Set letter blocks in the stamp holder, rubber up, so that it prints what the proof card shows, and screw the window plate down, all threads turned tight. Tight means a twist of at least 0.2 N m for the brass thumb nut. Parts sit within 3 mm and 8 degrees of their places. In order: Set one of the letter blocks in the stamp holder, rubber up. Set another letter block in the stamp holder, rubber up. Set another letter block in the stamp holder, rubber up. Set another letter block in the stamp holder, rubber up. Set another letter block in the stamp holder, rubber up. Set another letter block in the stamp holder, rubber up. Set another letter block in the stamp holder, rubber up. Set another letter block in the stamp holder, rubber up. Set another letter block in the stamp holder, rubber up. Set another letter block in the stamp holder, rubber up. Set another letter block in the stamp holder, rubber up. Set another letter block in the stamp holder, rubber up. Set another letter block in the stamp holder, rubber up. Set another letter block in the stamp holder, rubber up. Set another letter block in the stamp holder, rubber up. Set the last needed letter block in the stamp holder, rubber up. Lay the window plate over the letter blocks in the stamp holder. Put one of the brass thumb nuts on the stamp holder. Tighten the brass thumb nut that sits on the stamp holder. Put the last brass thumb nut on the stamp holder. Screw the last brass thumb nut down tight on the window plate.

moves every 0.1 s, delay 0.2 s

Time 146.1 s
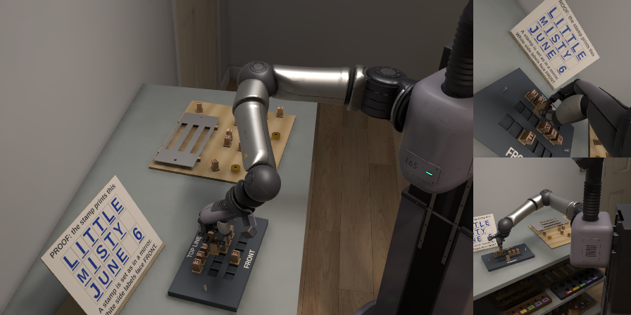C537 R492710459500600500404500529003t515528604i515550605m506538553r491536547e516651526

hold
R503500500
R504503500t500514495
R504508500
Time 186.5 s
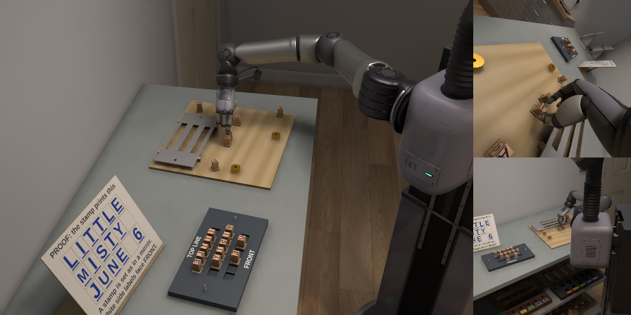C537 R498720581500600500486500401011t512522605i513556605m505537562r492533555e568661587

hold
hold
hold
hold
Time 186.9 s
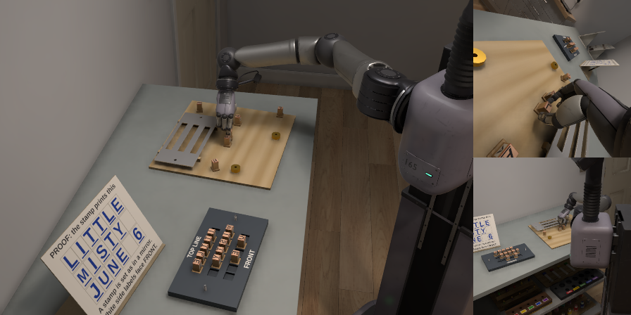C537 R498722581500600500486500401011t512522605i513556605m505537562r492533555e568661587

Rt500505500i500497500
Rt500506500i500496500
Rt500506500i500496500
Rt500506500i500496500
Rt500503499i500498499
Rt501507497i501493497m500500499r500500499
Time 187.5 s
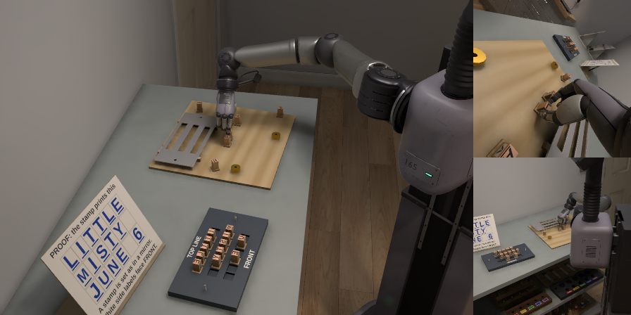C537 R498722581500600500486500401004t513528605i513553606m505537562r492533555e568661587

Rt501512495i502488495m500500497r500500497
Rt501514495i502487496
R501497498m500500497r500500497
R501486498m500500497
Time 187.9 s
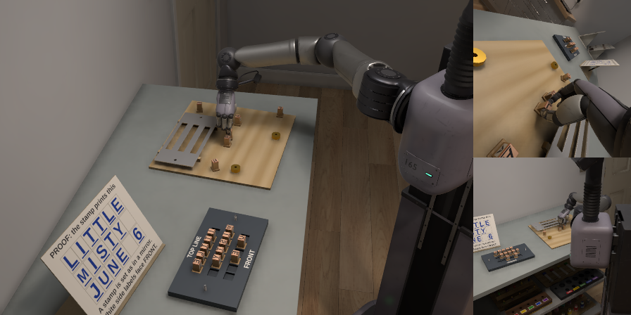C537 R498722581500600500486500401003t513529604i513551604m505537560r492533554e568661587

R500474495500499500500r500500498
R499468479500492500500m500500497r500500498e500496500
R497470458501483500500
R495480439500475500500m500500498r500500498
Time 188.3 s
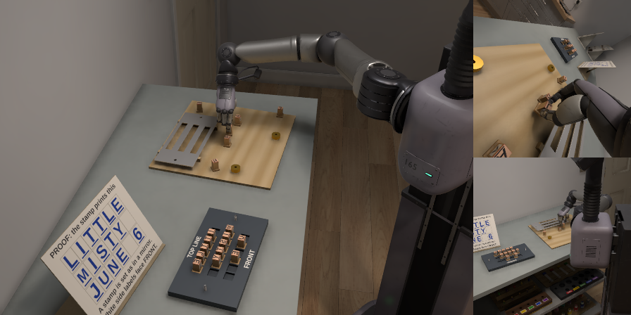C537 R498715579500600500489500401003t512529604i513551605m506537557r492534551e569660588

R494491428500471500500m500500498r500501498
R495497424500468500500
R495499422500468500500
R495499422500468500500m500501498r500501499
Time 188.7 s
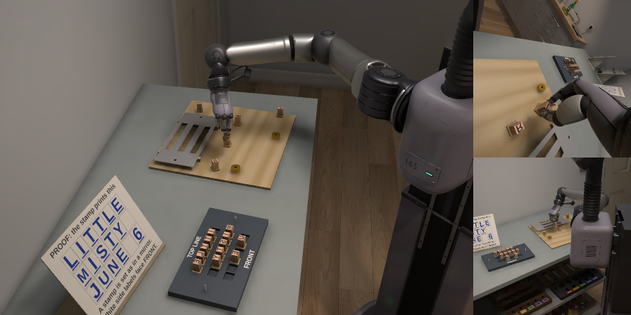C537 R496710556500600500523500403003t512529604i513551605m506537554r492534548e561659585

R495499422500468500500
R495499423500468500500
R495499423499468500500
R495499423499468500500
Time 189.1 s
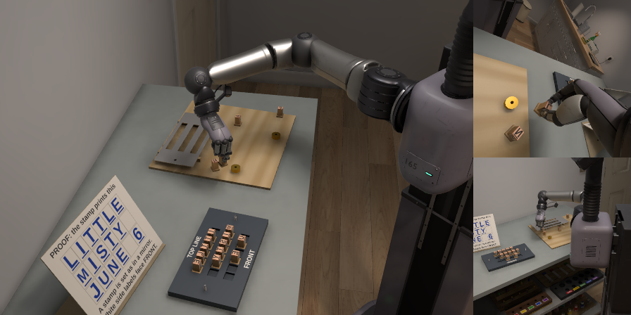C537 R495710532500600501555501417003t512529604i513551605m506538552r492535547e549657579

R496499423500468500500e450495444
R496499425500469500500e456497439
R496501429500471500500
R497507442499477500500
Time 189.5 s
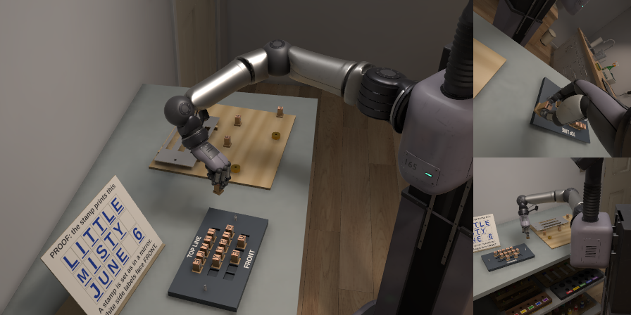C537 R493710504500600500584500445003t512529604i513551605m506538552r492535547e530654562

R499514458500483500500
R500517477500490501500
R501517490
R501511498
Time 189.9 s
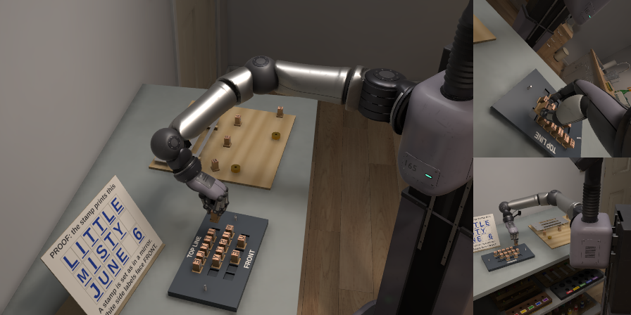C537 R491714484501600501596500471003t512529604i513551605m506538552r492535547e518655539

R501506500
hold
hold
hold
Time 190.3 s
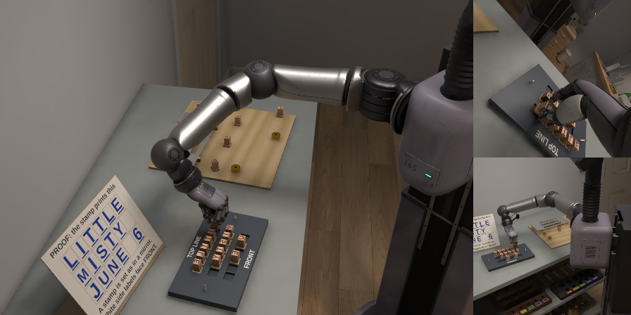C537 R491717483500600500596500472003t512529604i513551605m506538552r492535547e518656538

hold
hold
R502499501
hold
R502499501
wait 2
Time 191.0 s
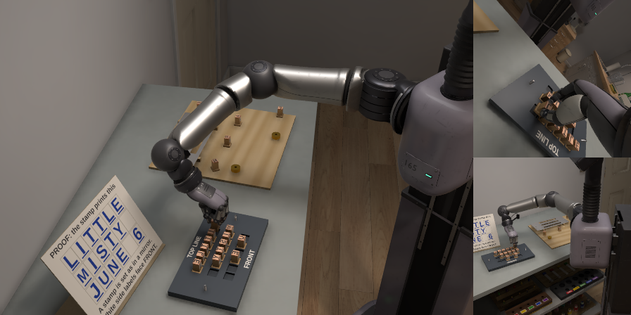C537 R491717484500600500596500472003t512529604i513551605m506538552r492535547e518656538

hold
R500501500499502498500
R499503500499503497500
R499506500
R500506499500502499500
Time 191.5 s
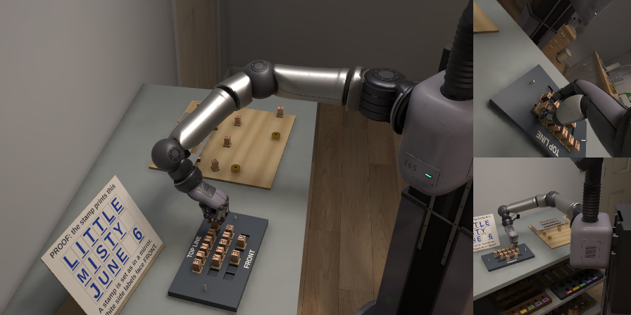C537 R491717484500600500596500471003t512529604i513551605m506538552r492535547e518656538

R501507499t503513496r500501499
R502506500
R502505500
R501503500
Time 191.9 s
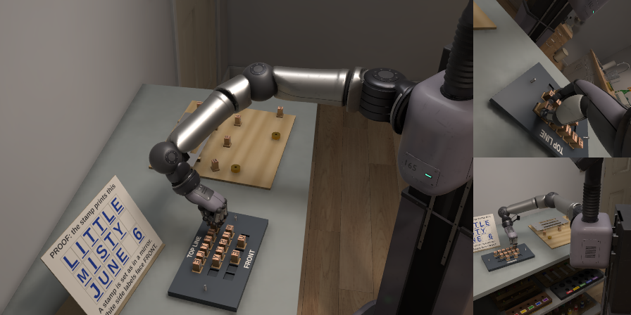C537 R491720484503600499595497468003t513529604i513551605m506538552r492536547e518657537

hold
hold
hold
Rt501507498i501494498
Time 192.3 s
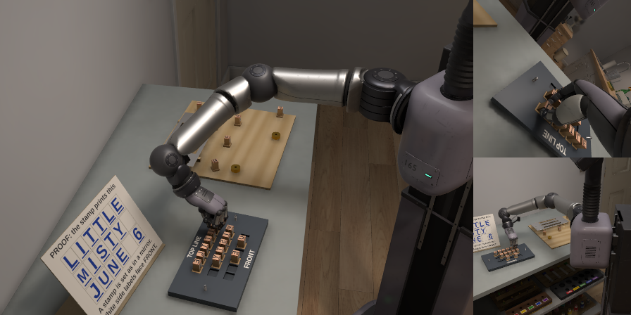C537 R491721484503600499595497468004t513528604i513552605m506538552r492536546e518657537

Rt501500500i500499500
Rt500498500i500501500
Rt500497500i500503500
Rt500497500i500503500
hold
Rt500497500m500499504r500499503
Rm500499505r500498505
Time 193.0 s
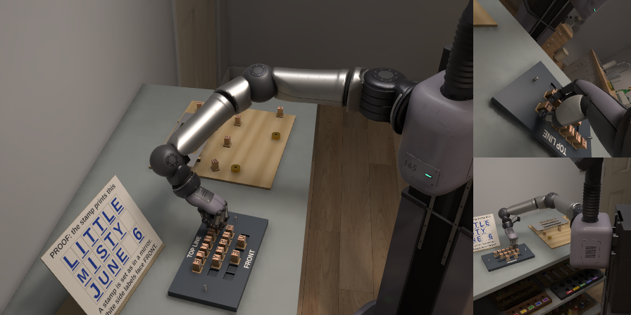C537 R491721484503600499595497468009t513525605i513555605m506538552r492536546e518658537

R501493500m500500505r500498506
R501481501m500500504r500499505
R501474513500505500500i500501500r500500504
R501476535500514500500
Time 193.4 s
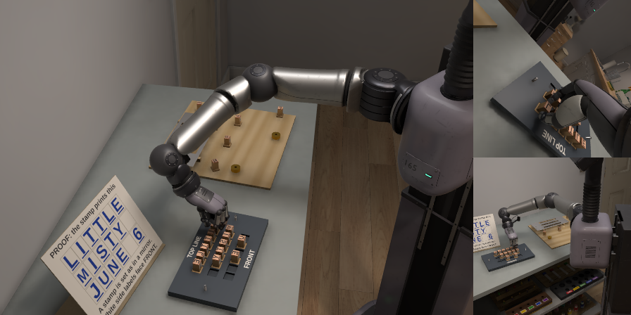C537 R491720484503600500595497468011t513523604i513555605m506537557r492534552e518657537

R500484555500522501500m500500502
R500491567500527501500
R501496571500529501500m499500502
R501499572501530500500
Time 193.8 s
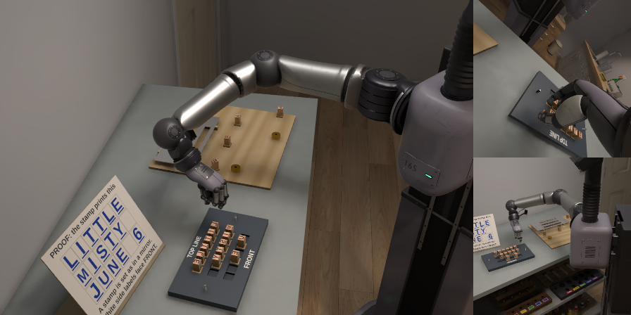C537 R490713497502600499588498452011t513523604i513556605m506537560r492534555e522655549

R500499571501530500500m500500501
R500500571501529500500m500500501
R500500567501527501500e538504533
R500500560501524500500
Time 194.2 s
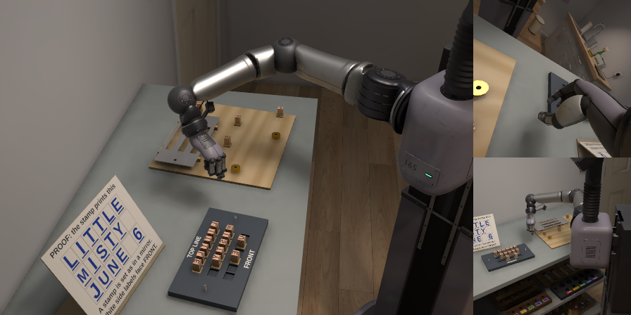C537 R490712523501600499564499423011t513523604i513557605m505537562r492534555e536656569

R500503545501519500500
R500508527501512500500
R500510512
R500508504
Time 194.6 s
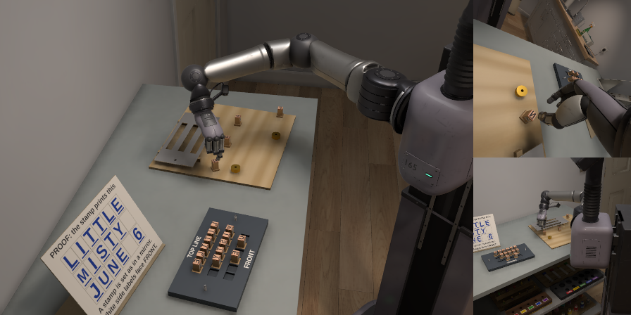C537 R490714544500600500538499408011t513523604i513557605m505537562r492534555e549658579

hold
hold
hold
hold
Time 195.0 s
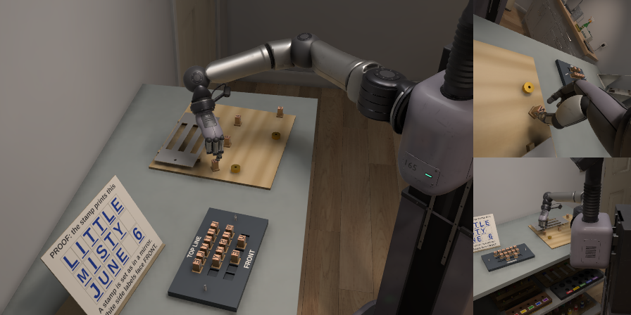C537 R490716546500600500537500407011t513523604i513557605m505537562r492534555e549658579

hold
R500499498
R499499498
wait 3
R500504498
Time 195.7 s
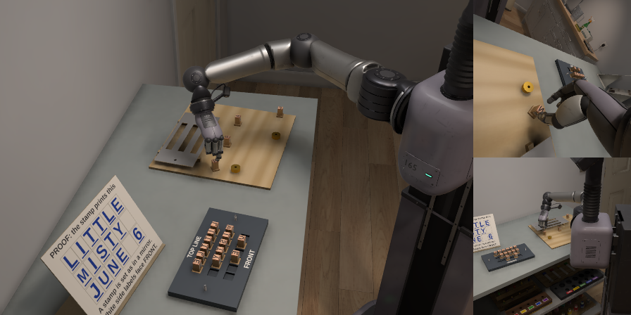C537 R490716545500600500537500407011t513523604i513557605m505537562r492534555e549658579

R500509498
R500512498
R500512499
R500510499
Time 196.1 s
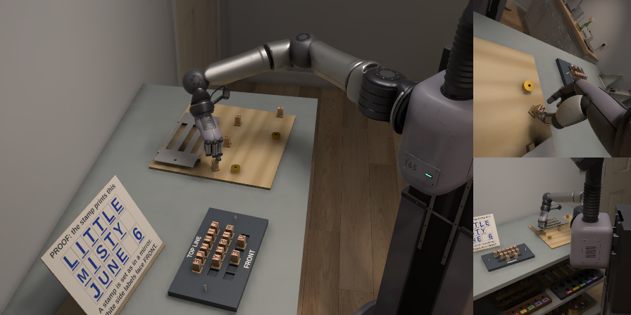C537 R489718545500600500537500407011t513523604i513557605m505537562r492534555e548658579

R500507499
hold
hold
R501500499
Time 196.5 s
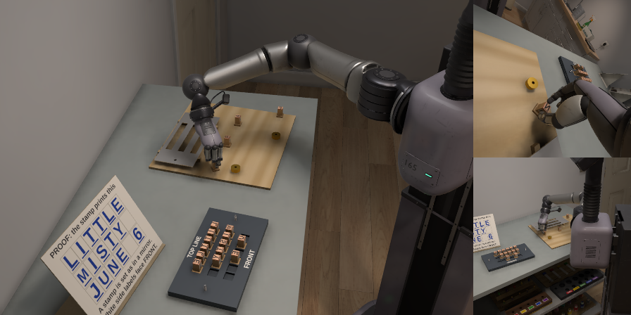C537 R489721545500600500537500407011t513523604i513557605m505537562r492534555e547658578

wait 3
Rt500504500i500496500
Rt500505500
Ri500495500
Rt499504500i500495500
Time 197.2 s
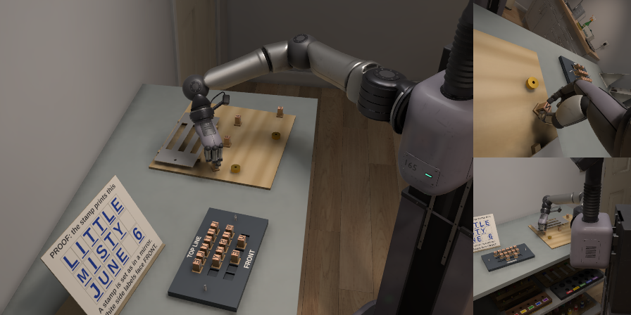C537 R489722545500600500537500407009t513524605i513555605m505537562r492534555e547658578

Rt499504500i500495500
Rt500505498i500496498
Rt502510496i502491496m500500498r500500498
Rt502514495i502487495m500500497
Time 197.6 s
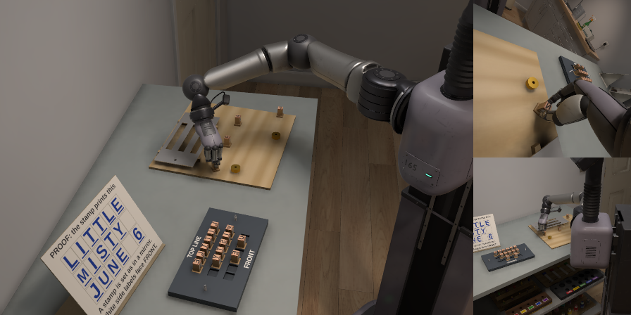C537 R489721545500600500537500407004t512527605i513551606m505537562r492534555e547658578

R500497499r500500498
R501486499m500500497r500500498
R500474497500502500500r500500498
R496461485500512500500m500500497r500500498
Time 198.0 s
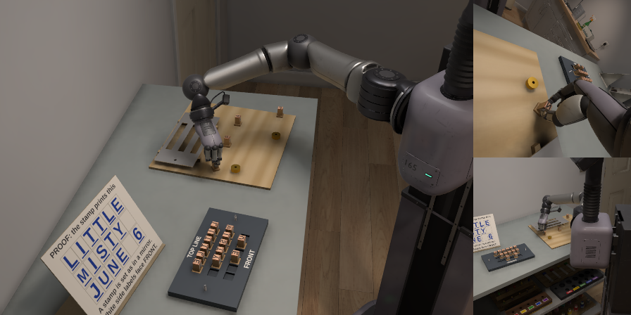C537 R489720545500600500537500407003t513528604i513551605m505537559r492534553e548658578

R492455469500524500500
R489458452500536500500m500500498r500500498
R488466440500545500500m500500498r500500498
R490474435500550500500
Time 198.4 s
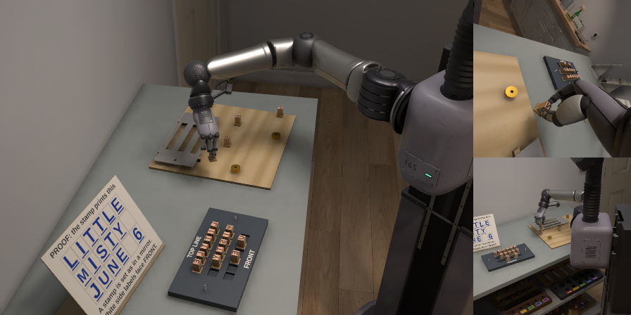C537 R487706536500600501513501401003t513528604i513551605m505537556r492534550e551658580

R495480434500551500500m500500498r500501498
R501487437499550501500
R506492440499547501500
R510497443499546501500
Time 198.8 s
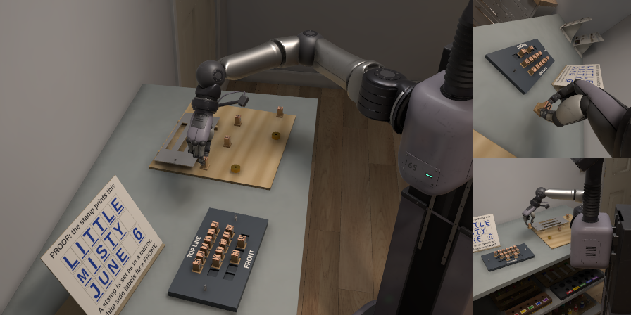C537 R484699513501600502454502411003t513528604i513551605m505537554r492535548e550656580

R514501444499545501500m500501499r500501499
R518506445499546501500
R523512443499549501500
R529517441499552501500
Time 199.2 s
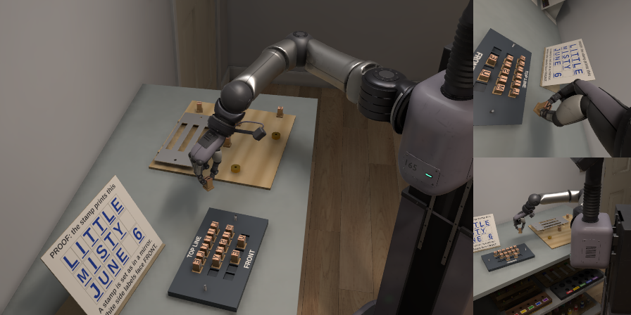C537 R489699493501600502414502449003t513528604i513551605m505538553r492536547e540655573

R533521443499551502500e446508421
R534524449499545502500e457514418
R529526462499534502500e472515433
R521528475499523501500e485515453
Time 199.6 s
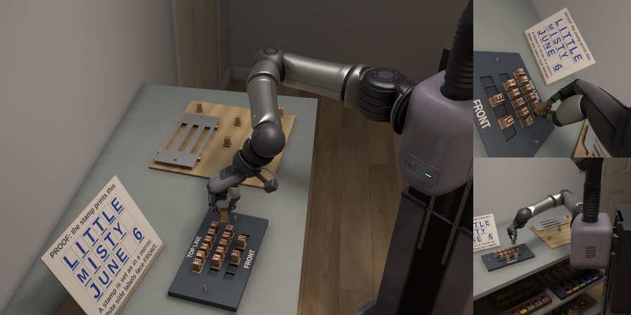C537 R500706473501600501400501507003t513528604i513551605m505538553r492536547e521657548

R511524488500512501500
R505519495500505500500
R502511499
R501505500
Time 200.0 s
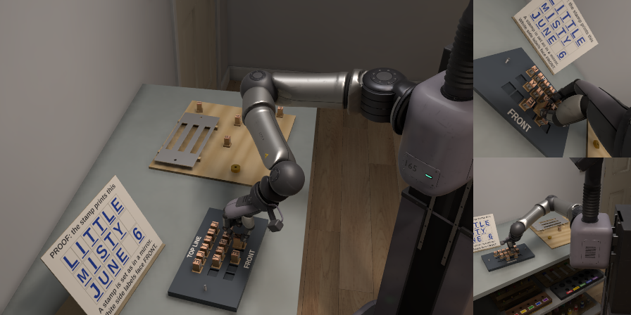C537 R505715467500600500404500527003t513528604i513551605m505538553r492536547e518661536

R501501500
hold
hold
hold
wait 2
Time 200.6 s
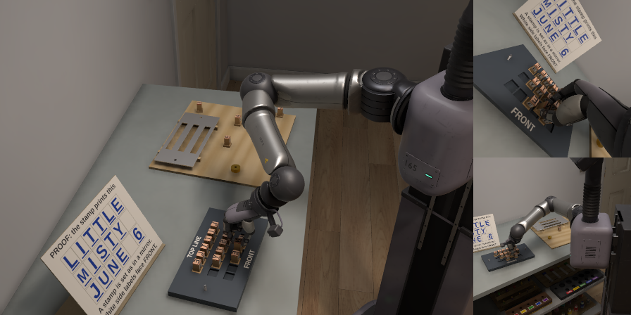C537 R505717467500600500404500528003t513528604i513551605m505538553r492536547e517662535

R501500500
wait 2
R502499500
hold
R501499500
R501501500500501501500
R502503500501502502500
R502505500501503502500
R502506500
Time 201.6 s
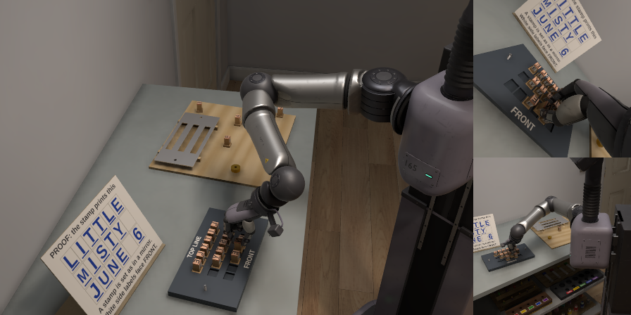C537 R505717467500600500404500528003t513528604i513551605m505538553r492536547e517662535

R501507500
R501507500
R501506499
R501504499
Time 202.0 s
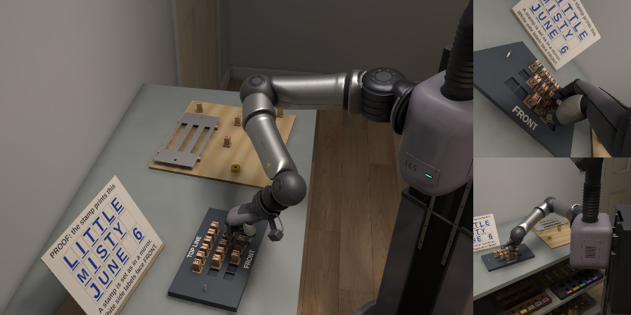C537 R505719468498600501405498531003t513528604i513551605m505538553r492536547e517663534

hold
hold
Rt502509497i502491497
Rt500503499i500497499
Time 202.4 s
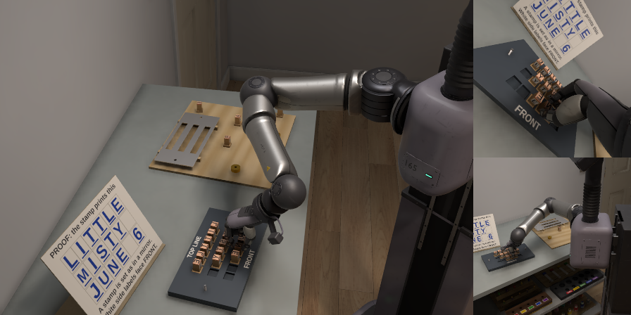C537 R505721467498600501405498531004t513528604i513551605m505538553r492536547e517664533

Rt500499500i500501500
Rt500498500i500502500
Rt500497500i500503500
hold
Rt500498500m500500501r500500501
Rt500498500i500501500m500498503r500499504
R501496500m500497505r500499504
R501485501i500501500m500500504r500499505
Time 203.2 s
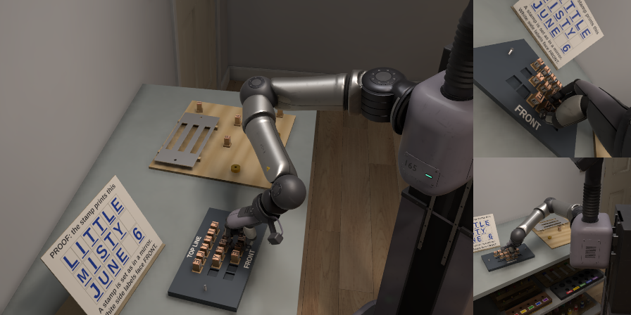C537 R505721467498600501405498531009t513525604i513555605m505538553r492536547e517664533

R498475507500498500500m500500503r500499504
R492474526500492500500m500500502r500499504
R486481548500486500500m500500502
R481489564500482500500t500499500m500500502
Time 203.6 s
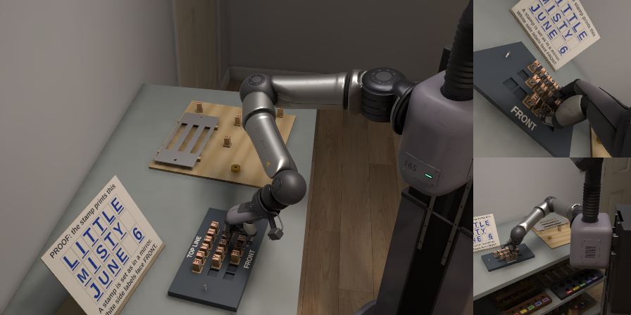C537 R505717468498600501405498530010t512523604i513556605m505537558r492535553e517662535

R480495570500481500500m500500502
R483498572500480500500m500500502
R486499573500479500500m500500502e572490571
R489499574500478500500
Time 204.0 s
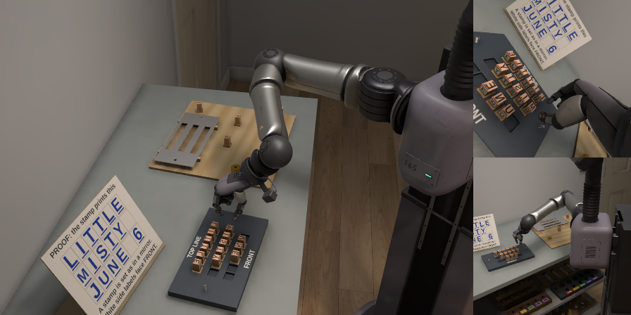C537 R498712488499600500401499511011t512523604i513556605m505536560r492534555e529657560

R492499575500477500500m500501501e578484544
R496499575500477500500
R500499574500477500500
R503498572500477500500
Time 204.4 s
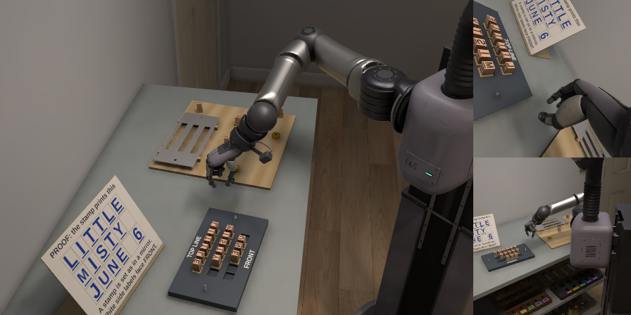C537 R494713518500600500402500480011t512523604i513556605m505536562r492534555e562652585

R506498570500477501500
R510498569501477501500
R515498568501477501500e539517504
R522499567500476501500
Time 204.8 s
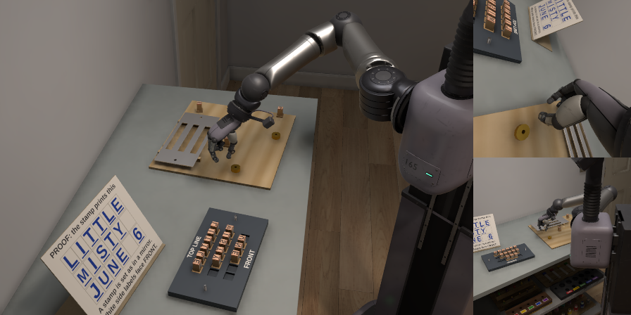C537 R495712544500600499411500454011t512523604i513556605m505537562r492534555e580646589

R527499566499474500500
R532500564500474500500
R536500562500474500500
R541500561501475500500e513513498
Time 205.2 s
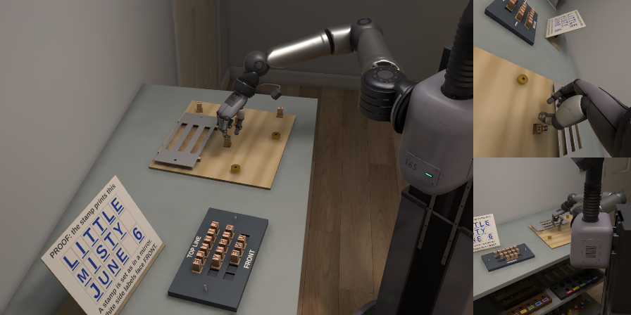C537 R503712570500600499428499430011t512522604i513556605m505537562r492534555e592656589

R544499560501476500500e507509499
R547499557501476500500e504507499
R549499553501477499500
R547499547501479499500
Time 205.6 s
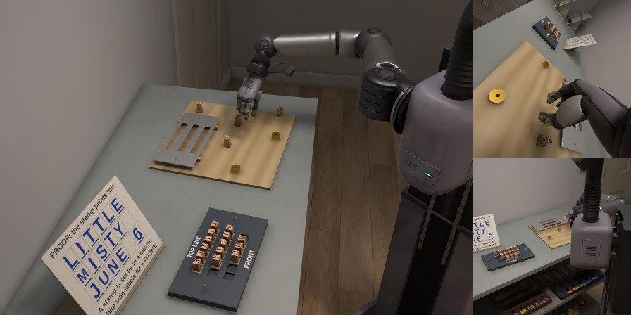C537 R518712592499600499452499412011t512522604i513556605m505537562r492534555e596660589

R543500540501482499500
R531504528501487499500
R518510516501492499500
R507510506e494498501
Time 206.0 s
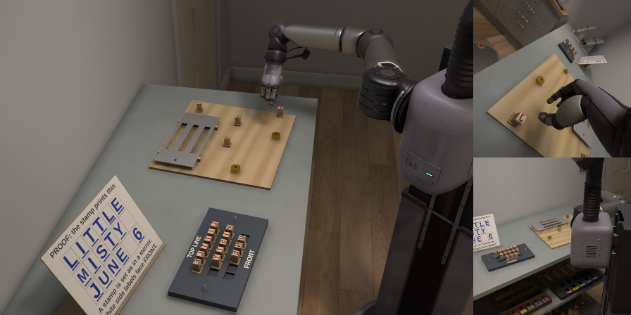C537 R534713609499600499474499403011t512522604i513556605m505537562r492534555e596659589

R501507501e495494501
Re498495500
R500500499
hold
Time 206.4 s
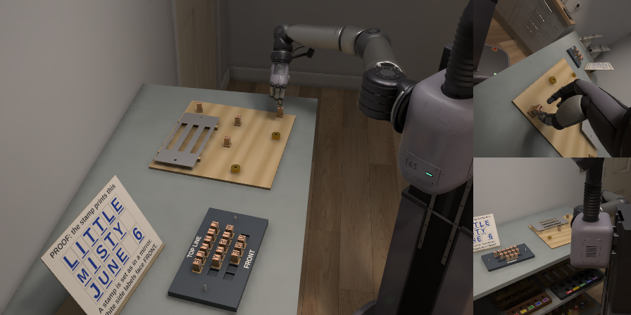C537 R537716612500600499479499402011t512522604i513556605m505537562r492534555e595658589

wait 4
R499499497
hold
hold
hold
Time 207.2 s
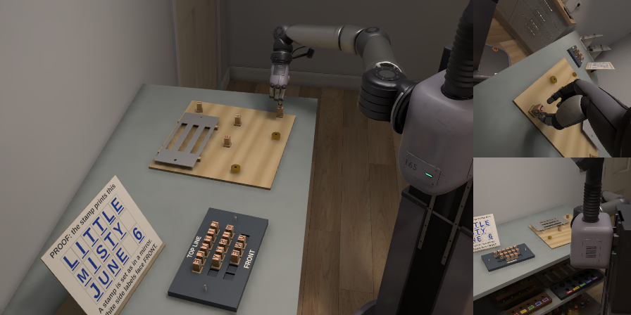C537 R537716612500600499479499402011t512522604i513556605m505537562r492534555e594658589

R500503498
R500508498
R500511498
R499512498
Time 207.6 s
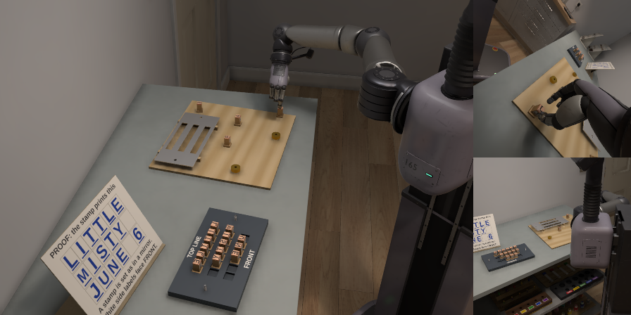C537 R537717612500600499479499402011t512522604i513556605m505537562r492534555e594658589

R499509498
R500506498
R500503499
hold
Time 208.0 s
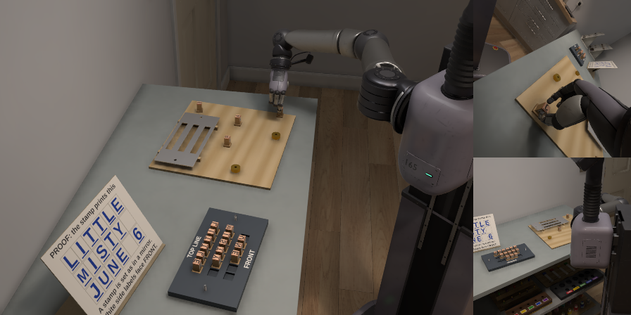C537 R537721611500600499479499402011t512522604i513556605m505537562r492534555e594660589

hold
hold
Rt500503500i500496500
Rt500504500
Ri500495500
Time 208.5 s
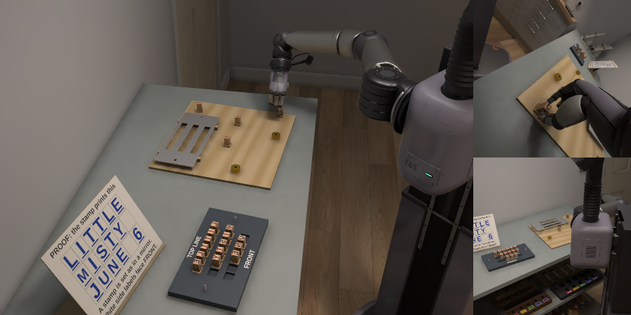C537 R537722612500600499479499402010t512523604i513555605m505537562r492534555e593660589

Rt500503500i500495500
Rt500503500i500495500
Rt500502500i500497499
Rt501507498i501493497m500500498r500500499
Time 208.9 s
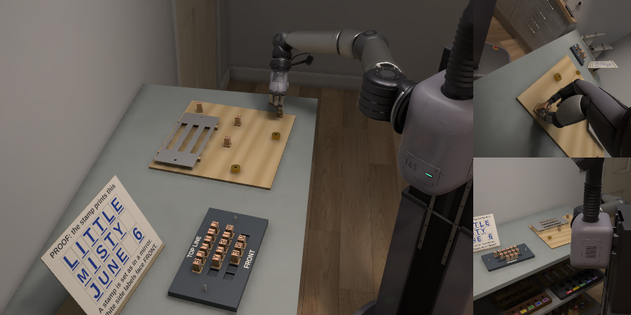C537 R537721611500600499479499402005t512526604i513551606m505537562r492534555e593660589

Rt501513496i502488495m500500497r500500497
R500497498t501514495i502488495
R500486498t501514495i502487495m500500497r500500498
R498474496r500500498
